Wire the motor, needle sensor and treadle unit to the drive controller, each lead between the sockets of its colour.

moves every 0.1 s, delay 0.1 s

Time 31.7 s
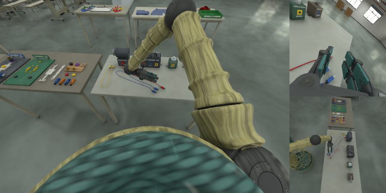C554 R520654406590544498512472405037e532535369 E486554

R516514505507517499500e494513503
R514513504507517498500e492514503
R514513505507518498500e491513502
R514513505507518498500e488512501
R512513504506517498500e488515502
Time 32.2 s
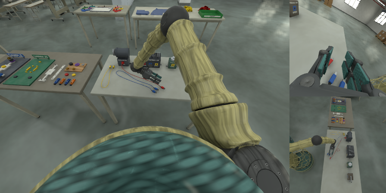C554 R528662410586543474478485404037e529542370 E486554

R510512504506517497500e495517503
R510512503506518496500e493518502
R510512503506517497500e495518503
R508511502505513497500
R506509502503510498500
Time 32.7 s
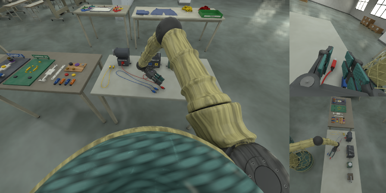C554 R534669412576543452448497415037e524551371 E486554

R504505501
hold
hold
hold
hold
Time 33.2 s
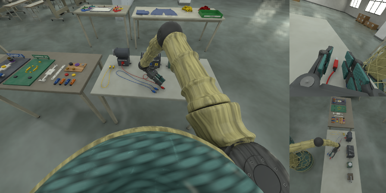C554 R535671412574542448442499418037e526555372 E486554

hold
R501500499
hold
R501500499
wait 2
R502508495500501499491
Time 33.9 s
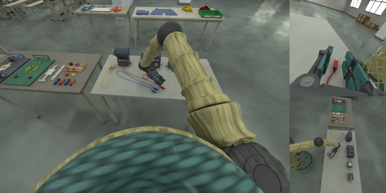C554 R535671412574543448442499418037e526555372 E486554

R505516491
R504519493
R501517498
R499512499
R499507500
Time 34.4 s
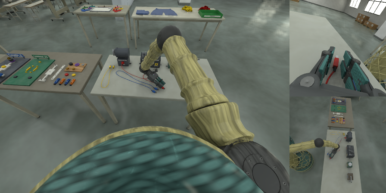C554 R537679409574542447442500419028e526561373 E486554

hold
R500501499
R500500499501500500472
hold
hold
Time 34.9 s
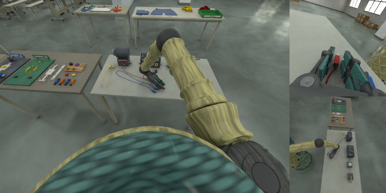C554 R537680409574542447442500419015e526562373 E486554

hold
hold
hold
R498491503498496501500
R497483505495492502500
R495481506493488502500
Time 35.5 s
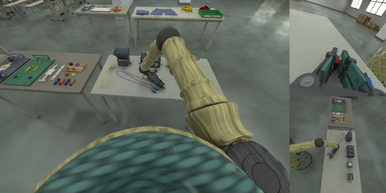C554 R536678410575542449445498417013e526561372 E486554

R494485506491486502500
R493487508490485502500
R492488509489484502500
R491488510489484501500
R490489511490484501500
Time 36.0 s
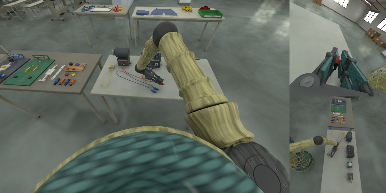C554 R533670414586537464470480407013e521555371 E486554

R489490512489485500500
R489491513489485500500
R488493513489484500500
R487492514489484499500
R487493515489485498500
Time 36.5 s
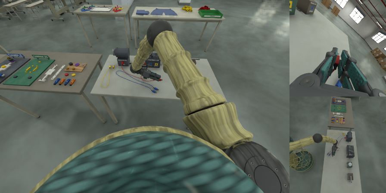C554 R527666421593532484497461408013e514553369 E486554

R486494516489485498500
R486495516489485498500
R486495517490485498500
R485496517490484497500
R484497517489484496500
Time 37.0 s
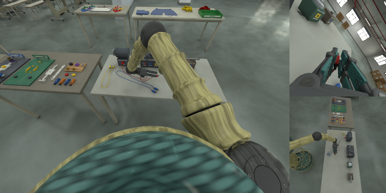C554 R519662430596527505520443420013e507553367 E486554

R484498518489485495500
R484498519490485495500
R485499518490485495500
R485499518490485495500
R485500519490485494500
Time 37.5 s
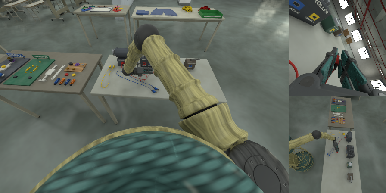C554 R511662440594521527533426441013e500555364 E486554

R485501519490485493500
R484502518491485493500
R485502518491485492500
R486503518491485492500
R486505517492485492500e487505494
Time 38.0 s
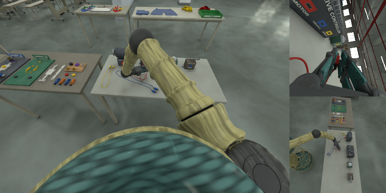C554 R503662451586515549535413466013e494558362 E486554

R487506516492485491500e492505496
R488506516492485490500e505507503
R489506516493485490500e504507503
R491507516493486490500e497508500
R491508514494486489500e499508500
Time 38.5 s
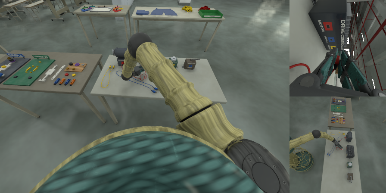C554 R496666460572509569525404487013e492562361 E486554

R491508512494486489500e508507504
R494509512495485489500e507505503
R497509511496486489500
R497509509497489490500
R498509506497492493500
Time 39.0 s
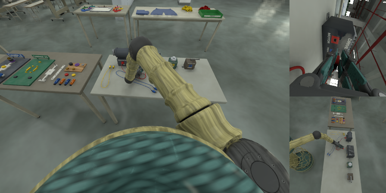C554 R492670467554503584505400501013e493566362 E486554

R500506504
hold
R500499500500500500500
hold
R499500500
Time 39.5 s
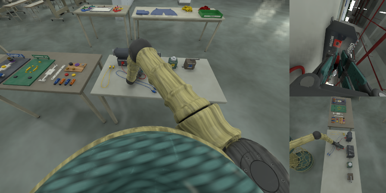C554 R492672468549503587500400503013e493569362 E486554

R496503506
R493505513501500501500
R493506515
R495505514
R497502512
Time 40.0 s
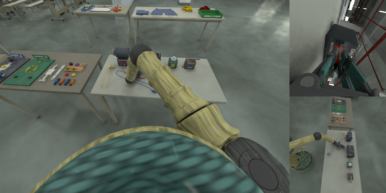C554 R489674474550502587501400502013e493575362 E486554

R499500508
R500499506
R500499506
R500500506
R501499505
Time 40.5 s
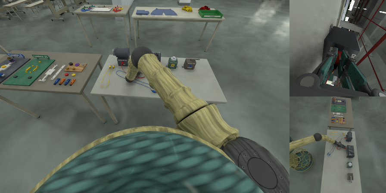C554 R489675478550502587501400502013e494578363 E486554

R501499504
hold
hold
R501499506
R501499510
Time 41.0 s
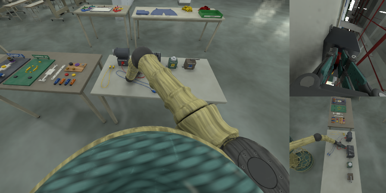C554 R489675479550502587501400502013e495579363 E486554

R502499514
R502499516
R502499513
hold
R502498507
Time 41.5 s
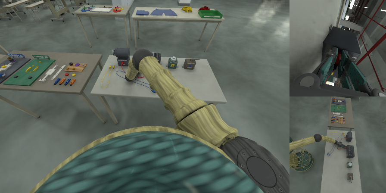C554 R489675481551502586501400502013e495582364 E486554

R502498501
R501498499
R501499498
hold
hold
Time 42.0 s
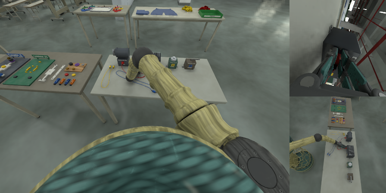C554 R489675480549503587501400502013e495579363 E486554

R499499499
R501499500500501500515
hold
hold
hold
R499500499
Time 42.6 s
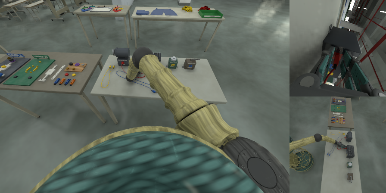C554 R490674480550503587501400502028e495579363 E486554

R495499494
R491497487
R488495483
R488491482
R491479484
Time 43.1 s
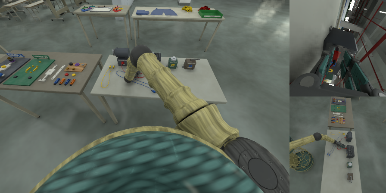C554 R486673475549503587501400502028e493576362 E486554

R494466486e504461500
R496454484500500500500e507451500
R499449482e505444495
R499447482
R498447481
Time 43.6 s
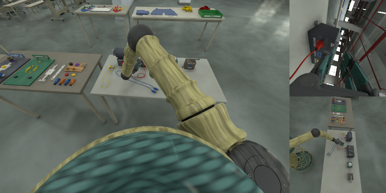C554 R483649464549503587501400503028e493548360 E486554

R498447481
R499447481
R499446481
R499450483e502455481
R499469489
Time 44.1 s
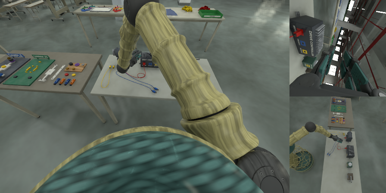C554 R482622454549503587501400503028e495521351 E486554

hold
R501500501
hold
hold
hold
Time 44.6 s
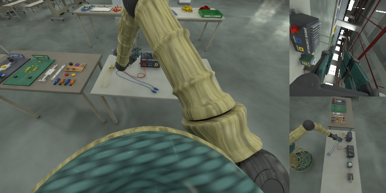C554 R482619453549503587501400503028e495518350 E486554

R499499499
hold
R500499500
hold
hold
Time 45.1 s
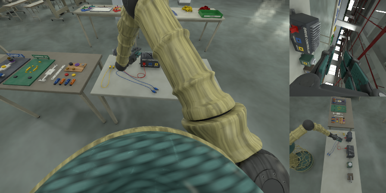C554 R482619453549503587501400502028e495518350 E486554

hold
B499500504
B499500517
B500500535
R496500499 B500500551
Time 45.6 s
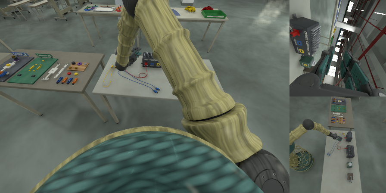C554 R482619453549503587501400502028e496518350 E486554

B500500559
R497500499 B500500559
B501500552
B501500540
R502500501 B501500522
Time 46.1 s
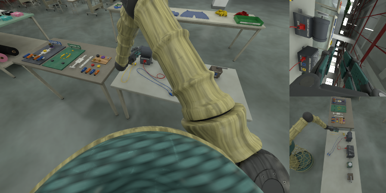C554 R481619453550503587501400502028e497519350 E486554

R502500500
R504499500
hold
hold
hold
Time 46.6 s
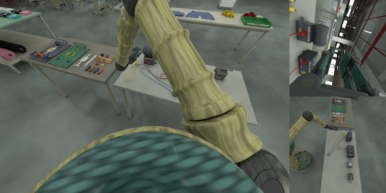C554 R482619453549503587501400502028e495518350 E486554

hold
hold
E497499
E480490
E457476
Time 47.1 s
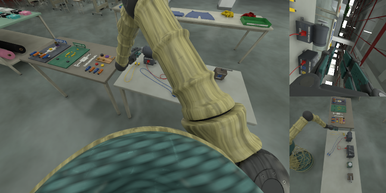C553 R477619452548503588501400502028e493519349 E485553

E439466
E441467
E460478
hold
hold
